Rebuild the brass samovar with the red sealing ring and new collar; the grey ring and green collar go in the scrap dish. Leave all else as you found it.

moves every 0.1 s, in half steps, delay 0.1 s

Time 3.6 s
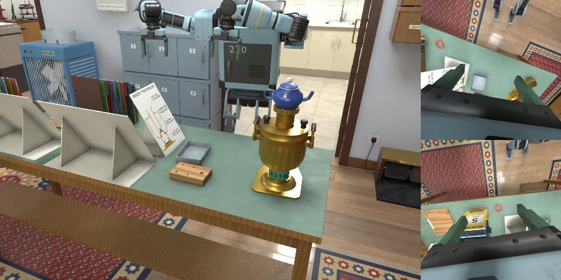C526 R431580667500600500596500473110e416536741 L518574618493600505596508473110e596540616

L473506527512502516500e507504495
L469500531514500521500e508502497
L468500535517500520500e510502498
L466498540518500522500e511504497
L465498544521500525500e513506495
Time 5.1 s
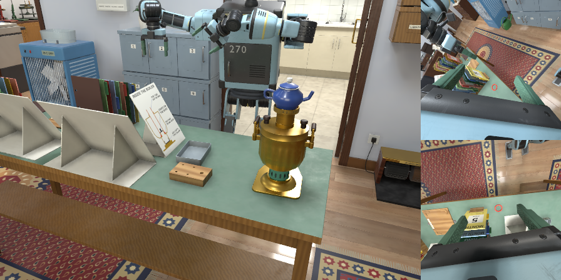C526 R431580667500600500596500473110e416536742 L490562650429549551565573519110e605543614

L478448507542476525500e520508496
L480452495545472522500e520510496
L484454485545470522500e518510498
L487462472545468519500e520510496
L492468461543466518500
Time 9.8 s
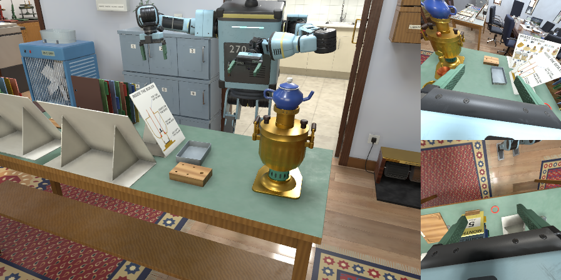C526 R430586667511599496595489472110e415545744 L537586596460537416410500543110e629553613

R511526488497496489500e495532493
R513524485495496490500e497534489
R518522481495494490500e497536486 Le500504497
R523520478495492490500e498532479
R528520472495490490500e496534475
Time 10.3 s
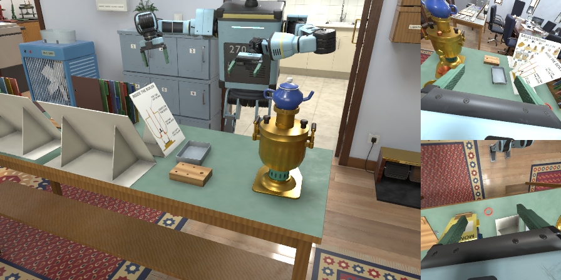C526 R434592663520598493595479476110e415553743 L537586597461537416409500542110e629554613

R532522467497488492500e497534462
R534522466497486492500e497528465
R532510465495486493500e498518463 L499494499
R537514466498484496500e498516458
R538506464497484497500e499510456
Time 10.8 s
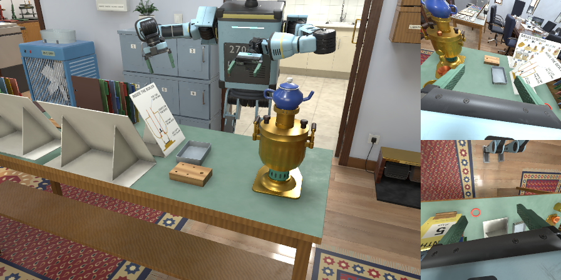C526 R443597654528596494595472489110e414561734 L537586597461538416409500542110e628554612

R538506464496482499500e501506455
R538504464497482500500e502500450
R537500466497482503500e502494450
R534498469497482506500e503488452
R531498469499482507500e505484453
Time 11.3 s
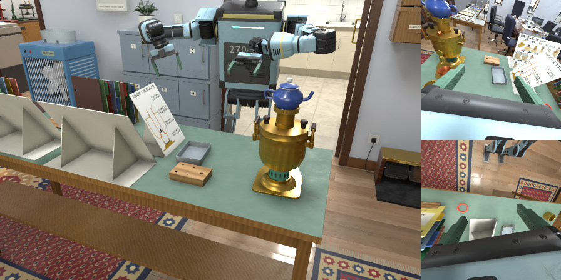C526 R453598645527596496596473506110e414562721 L537586597461537416409500542110e628554613

R527494470499484507500e506480454
R526494475499484510500e505476459
R522494479499486510500e505474462
R517490478499486510500e507472466
R515490481501488511500e508470467
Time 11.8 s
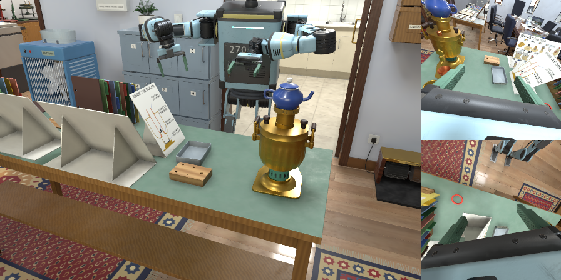C526 R460596638519598499596482521110e416556709 L537586597461538416409500542110e628554612

R509490484499490513500e509468473
R506492487499490513500e507470477
R504488487499492510500e508470480
R502492489499494510500e508474483
R501492490499494510500e508476485
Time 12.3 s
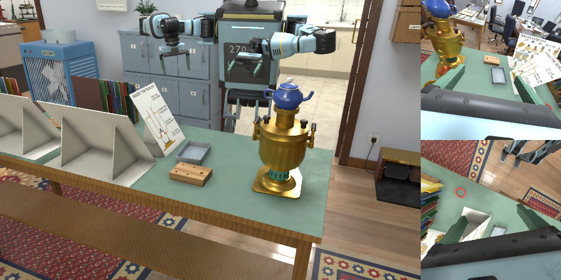C526 R462593634508600500595492530110e418548702 L537586597461538416409500542110e628554612

R500492492500494508500e506478487
R500494494502496507500e505482488
R500496497500498506500
R499494499499498504500
R499498499
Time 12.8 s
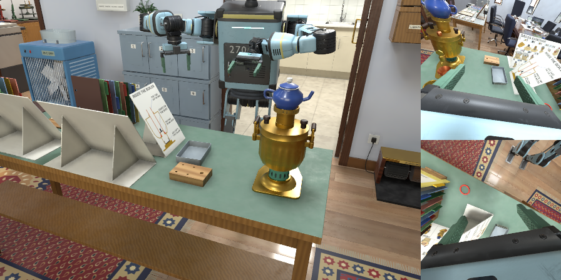C526 R462591632501600500594499533110e420543698 L537586597461537416409500542110e628554612

hold
hold
hold
B502501501
B507505502
B514510504
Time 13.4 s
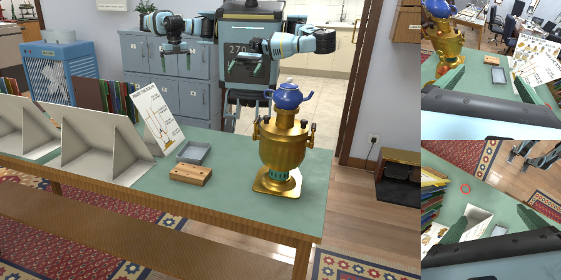C526 R462591632500600500594500534110e420543698 L537586596461537416409500542110e629554612

B522516506
B529521509
B535526511
B541530512
B545533513
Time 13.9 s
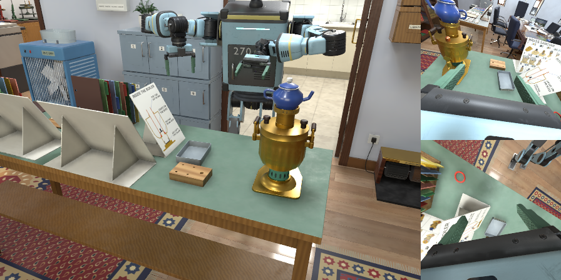C526 R468591618500600500593500536110e426543679 L544586584463537415408500540110e637554600

B548535514
B549536515
B550537516
B550537516
B549536515
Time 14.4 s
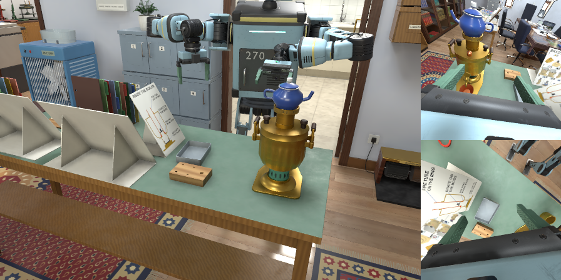C526 R487591580500600500591500541110e440543642 L565586551468537413406500535110e655554574

B547534514
B543532513
B539528512
B533524510
B527520508
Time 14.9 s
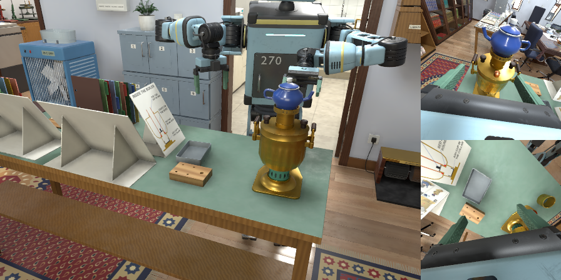C526 R506591548500600500589500546110e455543608 L585586523472538412405500530110e674554551

B519514506
B512509504
hold
hold
hold
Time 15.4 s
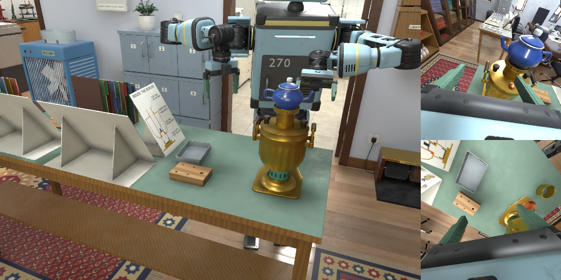C526 R514591536500600500588500548110e462543595 L593586513474538411404500528110e681554543

hold
hold
hold
hold
hold
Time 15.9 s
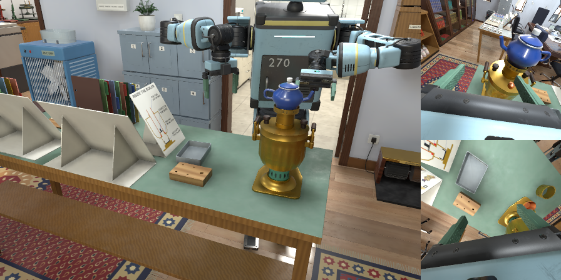C526 R513591537500600500588500548110e462543596 L593586513474537411404500528110e681554543

L481496495500500500492
L458494490500502500500
L435494486500504500500
L419496483500504500500
L424500482500504500500
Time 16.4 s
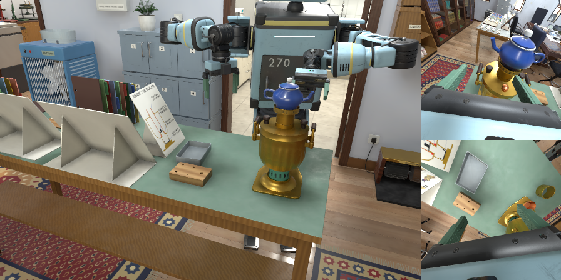C526 R513591537500600500588500548110e462543596 L585585511473537411404500529102e674554541

L438502483500504500500
L459504484
L476506486
L490504490
hold
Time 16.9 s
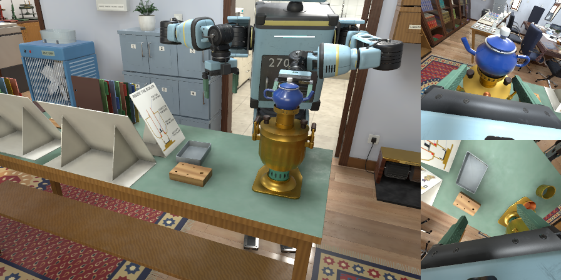C526 R513591537500600500588500548110e462543596 L570586507471537412405500531102e661555540

hold
hold
L493512488
L484524474
L482526465
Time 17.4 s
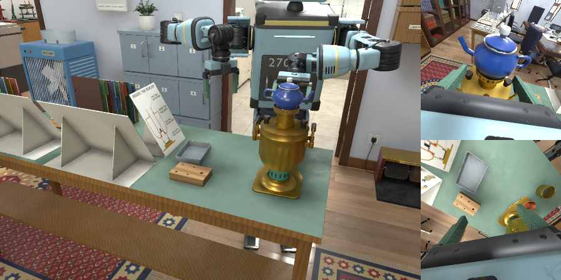C526 R513591537500600500588500548110e462543596 L569588504471537412405500531102e661555540

L484520461
L488516466
L491512473
L494506487
hold
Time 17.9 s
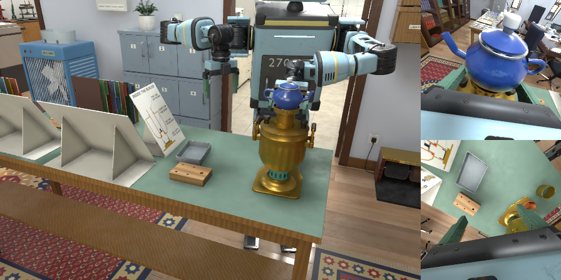C526 R513591537500600500588500548110e462543596 L565592496471537412405500531102e658558540

hold
L501500502500502500460
L502500499500500500460
L502500499500500500460
L500500500500500500460
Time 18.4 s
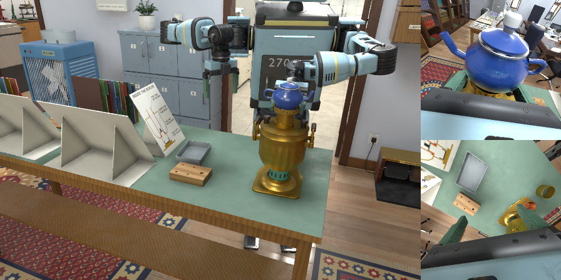C526 R513591537500600500588500548110e462543596 L565592496471537412405500532084e658559540

R500500500500500500466 L500496500500500500490
L500478500500500500490
L498456501500500500490
L498438501
L499436506
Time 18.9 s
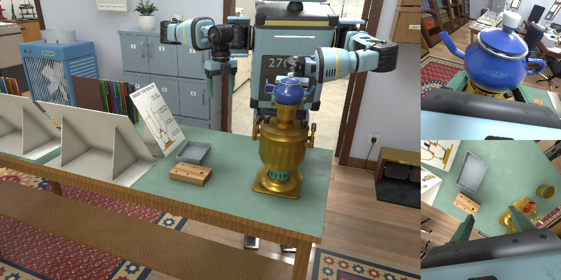C526 R513591537500600500588500548076e462543596 L565587495470538412405500532083e658556540

L498446517498504501500
L498464535498508501500e506474501
L492488566498512501500
L484508592498516501500
L478528603499520498500
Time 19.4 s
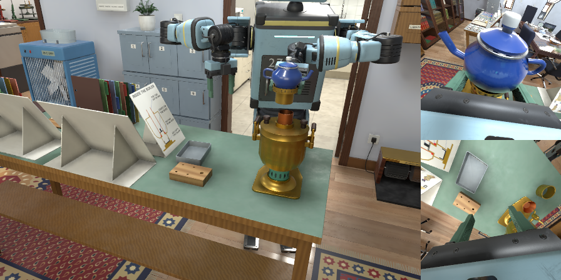C526 R513591537500600500588500548076e462543596 L564578506464537414408500539083e659549540

L475542603500522500500
L473552597500524500500
R503500497 L473560594500524500500
R516496487 L473566588500524500500
R530492473 L472570587500526500500
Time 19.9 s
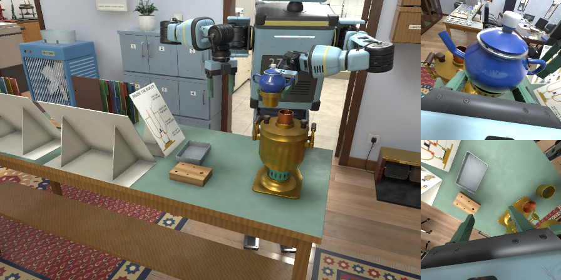C526 R514591536500600500588500548076e462543595 L557591532447537424418500557083e655557540

R550492457 L473574581500526500500
R566494444500502500500 L472578577500526500500
R575496437 L472584571500526500500
R577496436500502500500e568488432 L474586567500524500500e477548513
R578498437e574488435 L477590564500524500500e477548516
